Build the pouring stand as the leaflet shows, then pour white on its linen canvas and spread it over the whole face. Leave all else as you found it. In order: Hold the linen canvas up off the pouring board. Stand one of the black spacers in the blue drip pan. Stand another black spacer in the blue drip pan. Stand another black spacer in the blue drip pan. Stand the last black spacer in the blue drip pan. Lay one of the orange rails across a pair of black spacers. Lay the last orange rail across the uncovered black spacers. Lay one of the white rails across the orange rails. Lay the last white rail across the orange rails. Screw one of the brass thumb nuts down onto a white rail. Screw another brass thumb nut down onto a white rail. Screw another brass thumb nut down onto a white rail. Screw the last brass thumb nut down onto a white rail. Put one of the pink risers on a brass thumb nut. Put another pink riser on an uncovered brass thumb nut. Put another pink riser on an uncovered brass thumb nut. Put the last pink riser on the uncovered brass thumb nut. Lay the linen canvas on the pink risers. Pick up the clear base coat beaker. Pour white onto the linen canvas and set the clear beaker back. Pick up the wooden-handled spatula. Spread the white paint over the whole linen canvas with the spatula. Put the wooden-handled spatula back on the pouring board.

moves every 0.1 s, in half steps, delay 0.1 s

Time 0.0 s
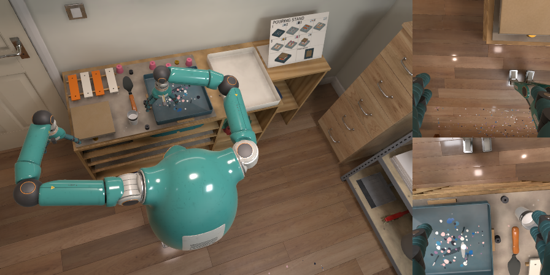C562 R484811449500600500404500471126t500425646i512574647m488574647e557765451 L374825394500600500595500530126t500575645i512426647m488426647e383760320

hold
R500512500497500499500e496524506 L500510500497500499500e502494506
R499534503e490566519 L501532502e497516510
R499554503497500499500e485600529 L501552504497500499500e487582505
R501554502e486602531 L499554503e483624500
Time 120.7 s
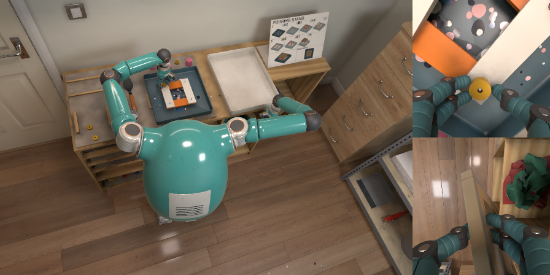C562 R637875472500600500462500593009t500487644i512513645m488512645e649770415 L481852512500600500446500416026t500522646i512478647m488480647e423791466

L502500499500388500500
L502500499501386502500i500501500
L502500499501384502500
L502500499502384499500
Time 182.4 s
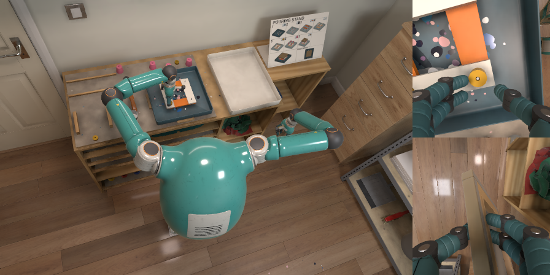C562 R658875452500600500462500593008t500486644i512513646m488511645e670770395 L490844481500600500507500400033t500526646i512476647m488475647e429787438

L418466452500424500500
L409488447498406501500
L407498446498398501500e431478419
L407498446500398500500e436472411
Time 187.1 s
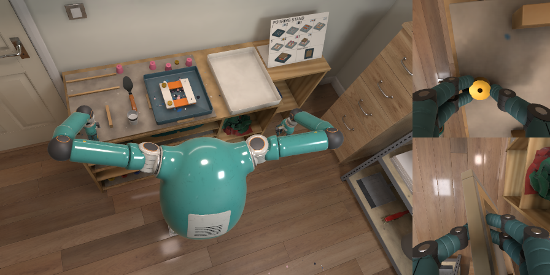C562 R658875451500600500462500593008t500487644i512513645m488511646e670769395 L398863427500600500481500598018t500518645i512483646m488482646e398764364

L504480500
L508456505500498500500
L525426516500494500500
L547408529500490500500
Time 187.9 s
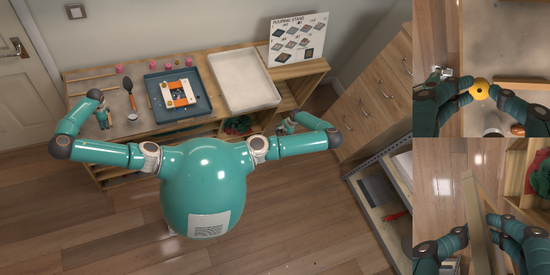C562 R658875451500600500462500593008t500487644i512513645m488511646e670769395 L415839437499600500466499594017t500517645i512483646m488483646e399763364

L609496568499454498500
L610500570499452498500e503540614
L610500570500452500500e516534620
L609500568501452502500e529530622
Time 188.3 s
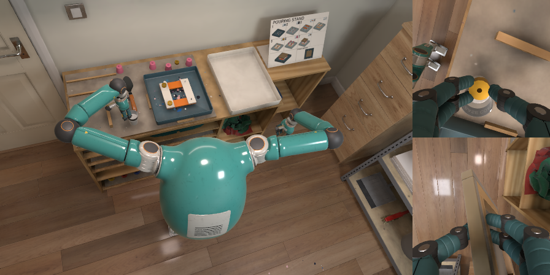C562 R658875452500600500462500593008t500487644i512513645m488511646e670769395 L438838451500600500437500578017t500517645i512483646m488483646e397771386

L609502568500452500500e538530618
L607500568500454500500e553524617
L609500568500456500500
L609500568502456499500
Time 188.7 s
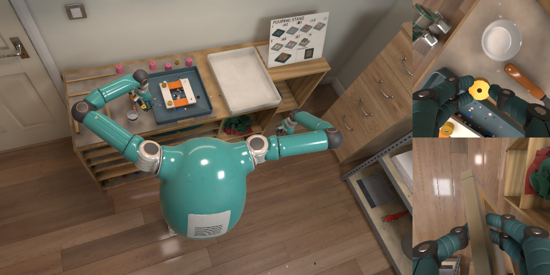C562 R658875451500600500462500593009t500487644i512513645m488511646e670770395 L461838466499600499415500552017t500517645i512483646m488483646e406778412

L608504566502456499500
L609500568502458499500
Ri500482492m500487494 L609500568500458500500
L608500566500458500500
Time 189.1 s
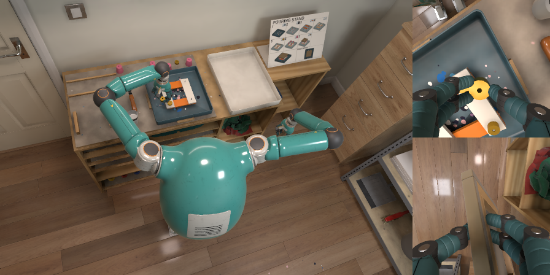C562 R658875451500600500462500593008t500487644i512513645m488511646e670769395 L485838481500600499403500523017t500517645i512483646m488483646e423781433

L608500566502458499500
L608502566503460501500
L601518562503462501500
L589534554502466499500
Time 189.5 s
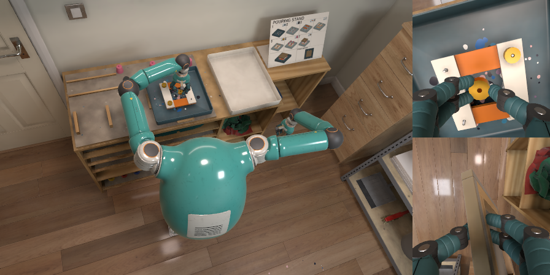C562 R658875451500600500462500593008t500487644i512513645m488511646e670769395 L508839495499600499400499493017t500517645i512483646m488483646e447783447

L562542539502476499500
L534540523502488499500
L512526510
hold
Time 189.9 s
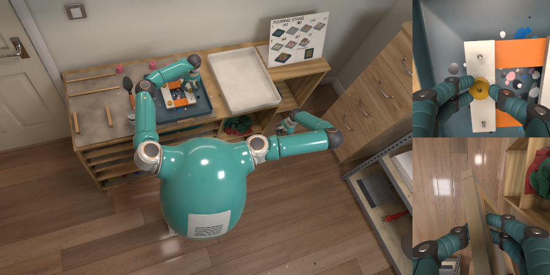C562 R658875451500600500462500593008t500487644i512513645m488511646e670769395 L520847502499600499403499478017t500517645i512483646m488483646e464787452

L500500500502500499500
hold
hold
L503500484
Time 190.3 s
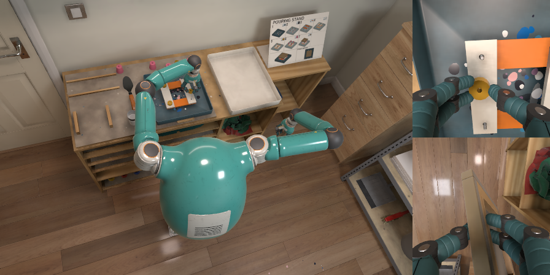C562 R658875451500600500462500593008t500487644i512513645m488511646e670769395 L520848502500600500403500477017t500517645i512483646m488483646e465788452

L505502468
L508502459e478492498
L507502461
L506504472
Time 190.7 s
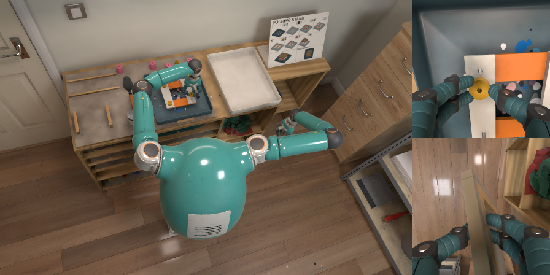C562 R658875451500600500462500593008t500487644i512513645m488511646e670770395 L521848495500600500403500478017t500517645i512483646m488483646e461787451

L503508486
L502514493
L499514498
Ri500483493m500486494 L500510500
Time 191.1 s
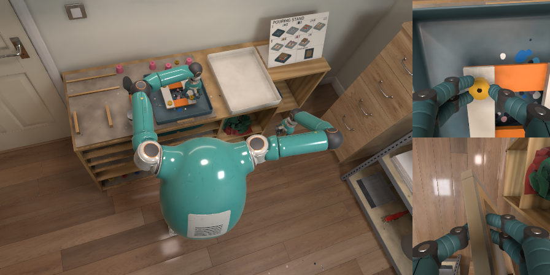C562 R658875452500600500462500593008t500487644i512513645m488511646e670770394 L522850492500600500403500477017t500517645i512483646m488483646e460788451

L500504500
hold
hold
L500504500500508500500
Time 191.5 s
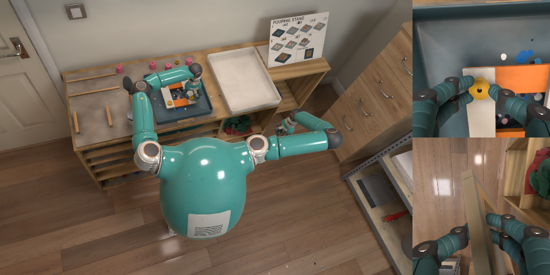C562 R658875451500600500462500593009t500487644i512513645m488511646e670770394 L522851492500600500403500477017t500517645i512483646m488483646e460788451

L500508500500518500500
L500506500500538500500
L500502500500558500500
L501502502500584500500
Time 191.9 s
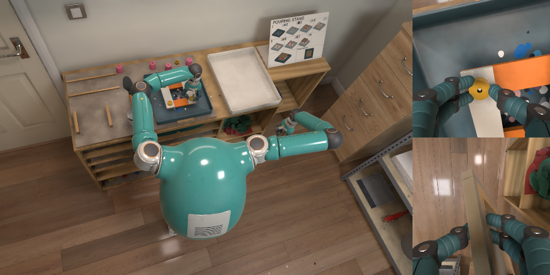C562 R658875451500600500462500593009t500487644i512513645m488511646e670770394 L522852493500600500400500498017t500517645i512483646m488483646e460789451

L501502502500602500500
L501502502500612500500
L501502502500614500500
L501502502500614500500
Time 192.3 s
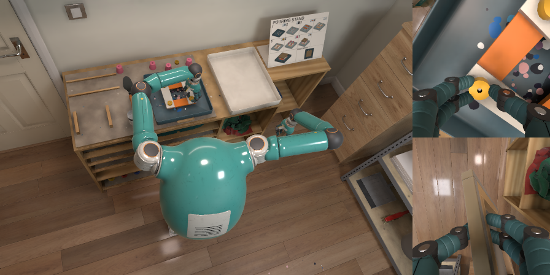C562 R658875451500600500462500593009t500487644i512513645m488511646e670770394 L522852493500600500425500566017t500517645i512483646m488483646e460789451

L501502502500612500500
L503502501500614500500
L502502499500614500500
L502502499500614500500
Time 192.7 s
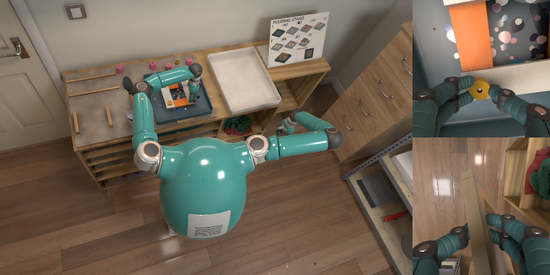C562 R658875451500600500462500593009t500487644i512513645m488511646e670770394 L522852493500600500498500600017t500517645i512483646m488483646e460790451

L502502499500614500500
L502502499500612500500
L500502500499612498500
L500502500499614498500
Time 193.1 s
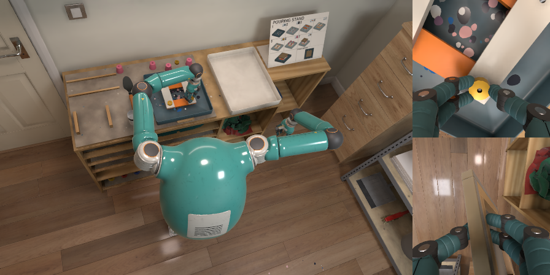C562 R658875451500600500462500593009t500487644i512513645m488511646e670770394 L523852493500600500573500568017t500517645i512483646m488483646e461790451

L499502498500614500500
L499502498500612500500
L499502498499612498500
L499502498499614498500
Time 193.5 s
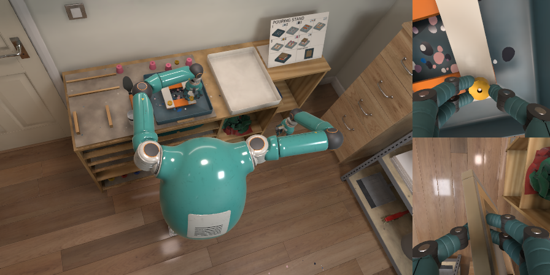C562 R658875451500600500462500593009t500487644i512513645m488511646e670770394 L523852493499600500600501492017t500517645i512483646m488483646e461790451

L499502498499614498500
L497502499500614500500
L497502499500614500500
L498502501499612498500
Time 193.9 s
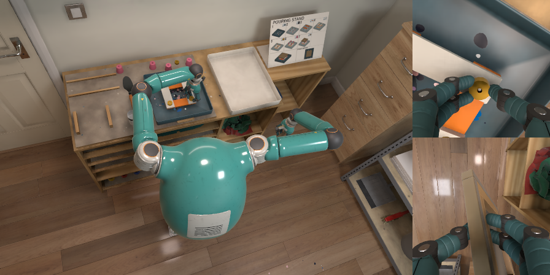C562 R658875451500600500462500593009t500487644i512513645m488511646e670770394 L522852492499600500561500421017t500517645i512483646m488483646e460790451

L498502501497614499500
L498502501499614498500
L498502501500612500500
L498502501500612500500
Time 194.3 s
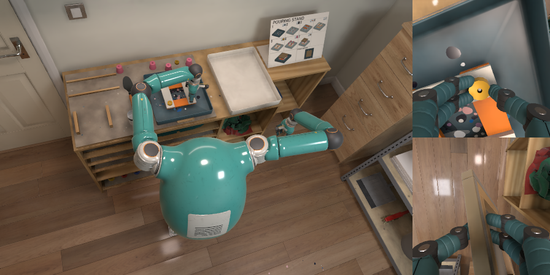C562 R658875451500600500462500593009t500487644i512513645m488511646e670770394 L522852492500600500483500401017t500517645i512483646m488483646e460790451

L498502501500606500500
L498502501498568501500
L500502500498526501500
hold
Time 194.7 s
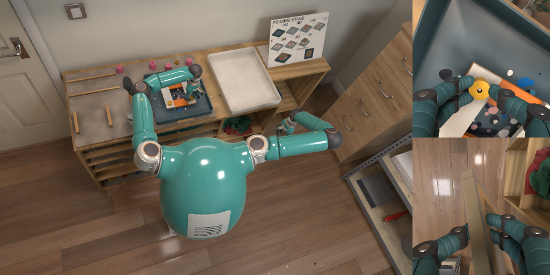C562 R658875451500600500462500593009t500487644i512513645m488511646e670770394 L522852492500600500430500429017t500517645i512483646m488483646e460790451

L500502500
Lt500488495i500510497m500507498
L500502500500498500500t500496498i500503499m500502499
L500502500500494500500t500501500i500499500m500499500
L500502500500492500500t500502500i500498500m500498500
L500502500500490500500t500503500i500497500m500497500
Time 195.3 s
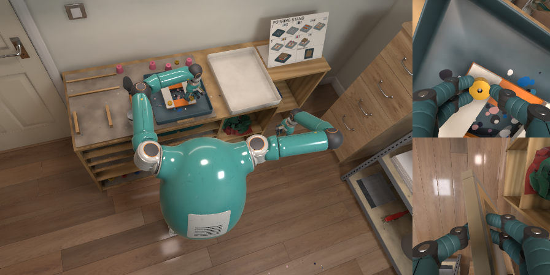C562 R658875451500600500462500593009t500487644i512513645m488511646e670770394 L522852492500600500430500428019t500519645i512483646m488483646e460790451

L500502500500484500500
L500502500500470500500i500498500m500498500
L500500500500436500500
L500500500500404500500m500501500
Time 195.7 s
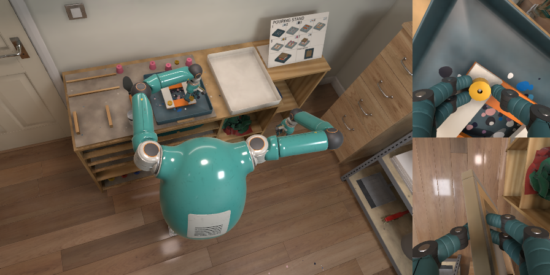C562 R658875451500600500462500593009t500487644i512513645m488511646e670770394 L522852492500600500440500420024t500522645i512480646m488480646e460791451

L502500499500390500500i500499500m500501500e502492499
L502500499501386502500t500501500m500500501
L503498501501384502500
L502500499500386500500m500499500
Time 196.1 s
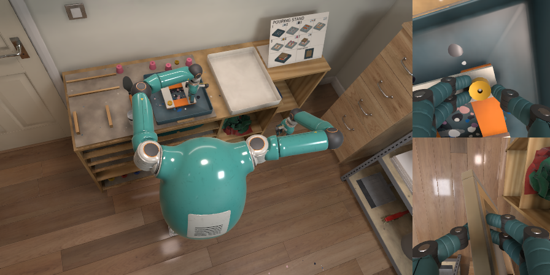C562 R658875452500600500462500593008t500487644i512513645m488511646e670769395 L522852492500600500512500401025t500522645i512479646m488480646e460790451

L501500502500384500500m500499500
L501500502500384500500
L501500502500384500500
L501500502501386502500
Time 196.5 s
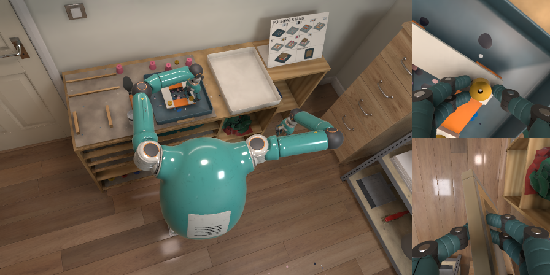C562 R658875451500600500462500593008t500487644i512513645m488511646e670769395 L522852492500600499583500444027t500523645i512479646m488479646e461790451

L501500502501384502500i500499500
L501500502501384502500
L501500502502386499500
L498500501502386499500
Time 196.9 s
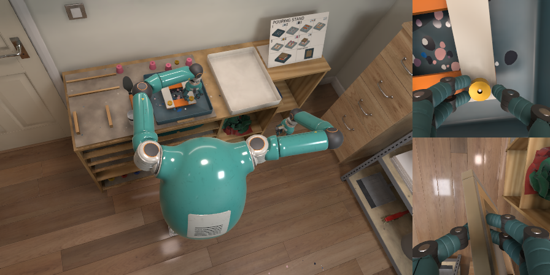C562 R658875451500600500462500593008t500487644i512513645m488511646e670769395 L523852493500600500597500524027t500523645i512478646m488479646e461790451

L498500501500386500500
L498500501498384501500
L498500501500384500500
L498500501501384502500
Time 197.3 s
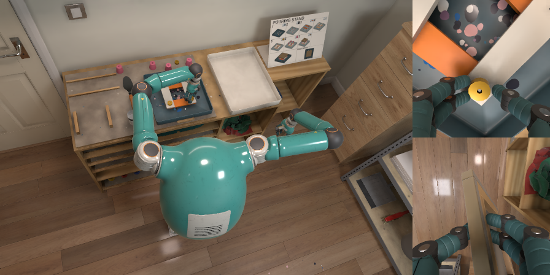C562 R658875451500600500462500593008t500487644i512513645m488511646e670769395 L522852493500600500546500589027t500523645i512478646m488479646e461790451

L498500501501386502500
L497500499500386500500
L497500499500386500500
L497500499500384500500
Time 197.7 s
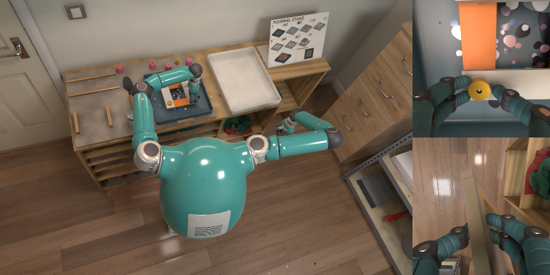C562 R658875451500600500462500593008t500487644i512513645m488511646e670769395 L522852493500600500465500594027t500523645i512478646m488479646e460790451

L499500498500384500500e500492500
L499500498500384500500
L499498498501386502500
L499502498501392502500
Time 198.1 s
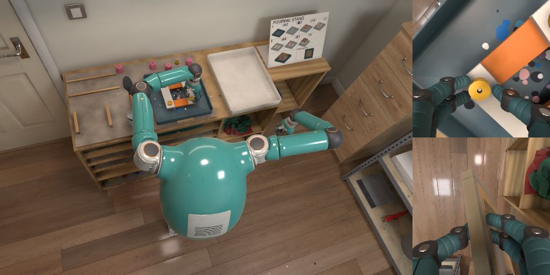C562 R658875452500600500462500593008t500487644i512513645m488511646e670769395 L522852493500600500406500535027t500523645i512478646m488479646e460789451

L499502498500432500500
L500504500500476500500
L500502500500496500500
hold
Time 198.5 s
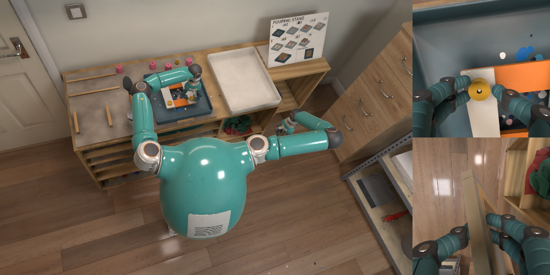C562 R658875451500600500462500593008t500487644i512513645m488511646e670769395 L522853493500600500401500485027t500523645i512478646m488479646e460789451

hold
L500502500500502500500t500496500i500504500m500504500
L500502500500504500500
L500502500500506500500t500496500i500504500m500504500
L500500500500508500500t500501500i500501500m500504500
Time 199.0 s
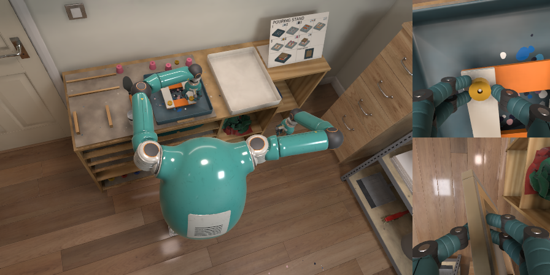C562 R658875451500600500462500593008t500487644i512513645m488511646e670769395 L522853493500600500401500486023t500520645i512480646m488481646e460789451

L498502501500516500500t500499500m500500501
L498502501500530500500t500494498i500504499m500503499
L498502501498564501500t500493498i500505499m500504499
L500502500498596501500t500492497i500506498m500505498
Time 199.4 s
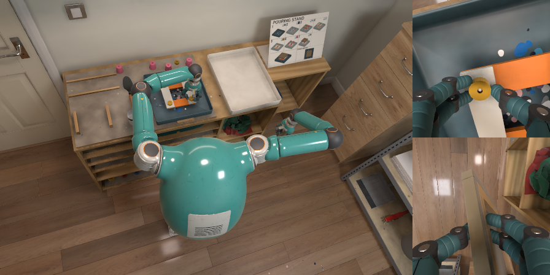C562 R658875451500600500462500593008t500487644i512513645m488511646e670769395 L522853493500600500400500499021t500519645i512480646m488482647e460789451

L500500500500612500500i500507498m500506498
L500500500500616500500t500492497i500507498m500506498
L500500500500614500500t500491497i500507498m500507498
L500500500500614500500t500490497i500508498
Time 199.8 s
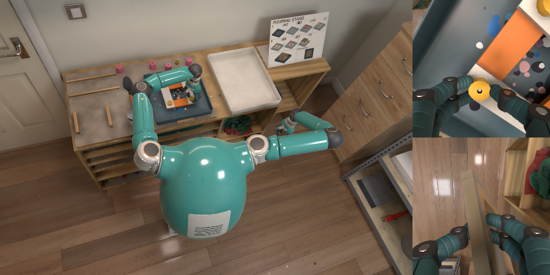C562 R658875451500600500462500593008t500487644i512513645m488511646e670769395 L522853493500600500427500568018t500518645i512482646m488483646e460790451

L500500500500616500500t500489496m500508497
L500500500500616500500
L500500500498614501500t500488496i500509497m500510497
L500500500498616501500t500487495i500510497
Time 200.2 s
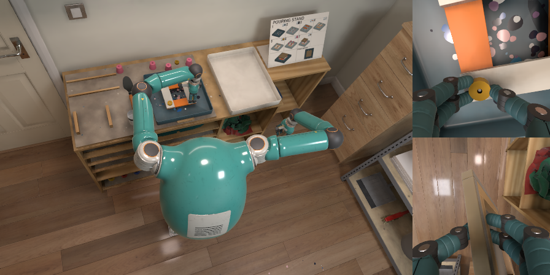C562 R658875451500600500462500593008t500487644i512513645m488511646e670769395 L522853493500600500502500600018t500518645i512482646m488483646e460790451

L500500500499616498500t500486494i500511496m500511496
L500500500499616498500
L500500500500616500500
L500500500500614500500
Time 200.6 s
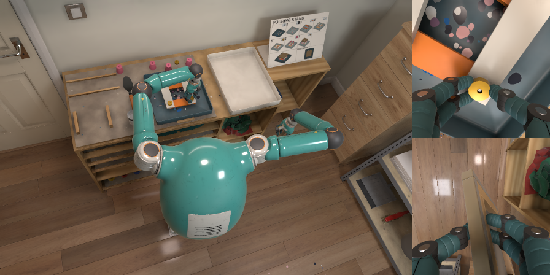C562 R658875451500600500462500593008t500487644i512513645m488511646e670769395 L523853493500600500577500564017t500517645i512482646m488483646e461790451

L500500500500616500500
L498500501499616498500
L498500501499614498500
L500500500500616500500
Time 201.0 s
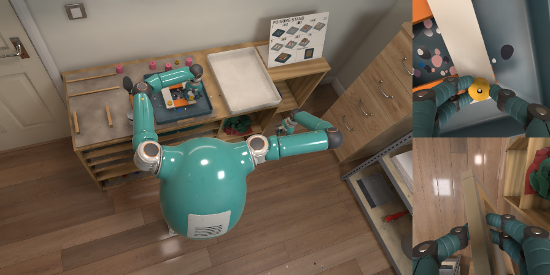C562 R658875451500600500462500593008t500487644i512513645m488511646e670769395 L523853492500600500599500485017t500517645i512482646m488484646e461790451

L500500500500616500500
L498500501499616498500
L498500501499614498500
L500500500499616498500
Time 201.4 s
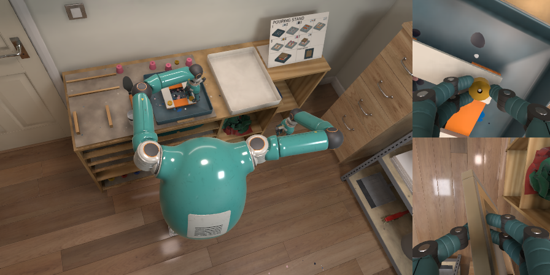C562 R658875451500600500462500593008t500487644i512513645m488511646e670769395 L522853492500600500555500416017t500518645i512482646m488484646e460790451

L500500500500616500500
L500500500500616500500
Ri500484494m500486493 L498500501500616500500
L500500500497608499500
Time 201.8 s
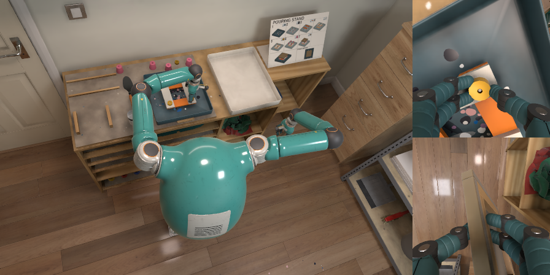C562 R658875451500600500462500593008t500487644i512513645m488511646e670769395 L522853492500600500473500404017t500518645i512482646m488484646e460790451

L500500500498568501500
L500500500500526500500
hold
hold
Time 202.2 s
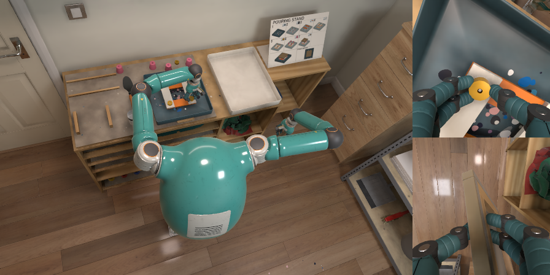C562 R658875451500600500462500593008t500487644i512513646m488511645e670769395 L522853492500600500429500429017t500518645i512483646m488484646e460790451

L500500500500496500500t500489496i500508497m500508497
L502500499500494500500t500496499i500503499m500503499
L500498500500494500500t500501500i500499500m500499500
L500498500500492500500t500502500i500498500m500498500
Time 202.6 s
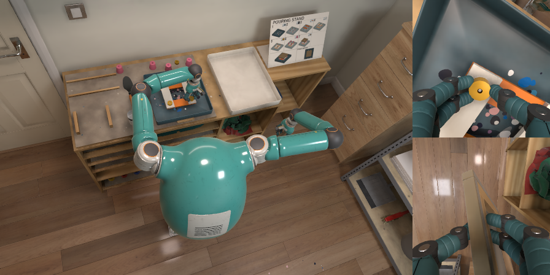C562 R658875451500600500462500593008t500487644i512513646m488511645e670769395 L522853492500600500431500428018t500518645i512482646m488483646e460790451

L500498500500484500500t500503500i500497500m500498500
L500500500500470500500i500498500
L502500499500438500500m500499500
L502500499500404500500m500498500
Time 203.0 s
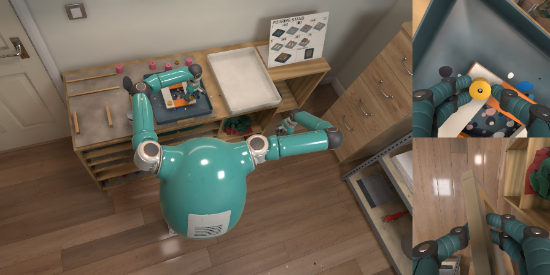C562 R658875451500600500462500593008t500487644i512513646m488511645e670769395 L522853492500600500440500420024t500521645i512479646m488481646e460790451

L502500499501388502500
L502500499501386502500
L502500499500386500500
L500500500500386500500t500501500m500499500
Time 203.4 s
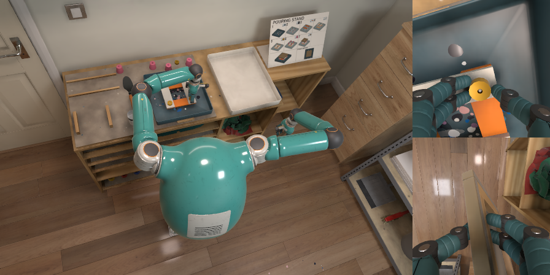C562 R658875451500600500462500593008t500487644i512513646m488511645e670769395 L522853492499600500512500401025t500522645i512479646m488479646e460790451

L501502502500384500500i500499500
L501500502501384502500e503492501
L501500502501384502500
L501500502500386500500
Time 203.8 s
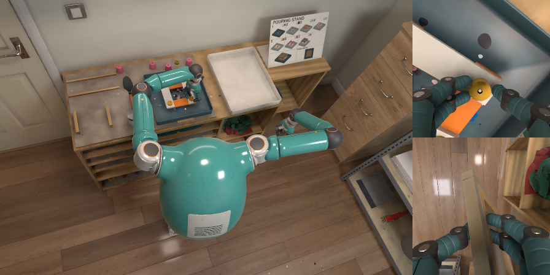C562 R658875451500600500462500593008t500487644i512513646m488511645e670769395 L522853492500600500582500443027t500522645i512479646m488479646e461790451

L501500502502384499500
L501500502501384502500
L498500501501386502500
L498500501500384500500
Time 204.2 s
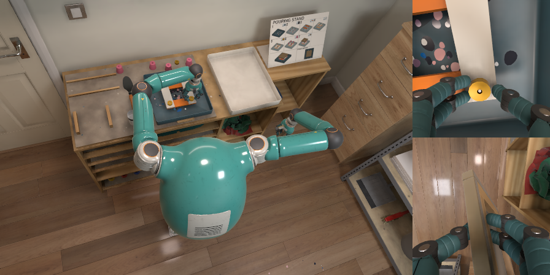C562 R658875451500600500462500593008t500487644i512513646m488511645e670770395 L523853493500600500597500524027t500522645i512478646m488478646e461790451

L498500501500384500500
L498500501500384500500
L498500501501384502500
L498500501501386502500
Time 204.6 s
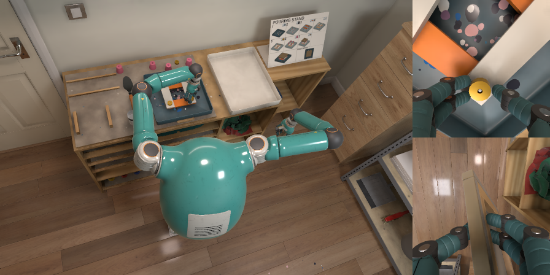C562 R658875451500600500462500593008t500487644i512513646m488511645e670770395 L522853493500600500546500589027t500523645i512478646m488478646e461790451

L498500501500384500500t500501500
L498500501500384500500
L497500499500386500500
L499500498501384502500
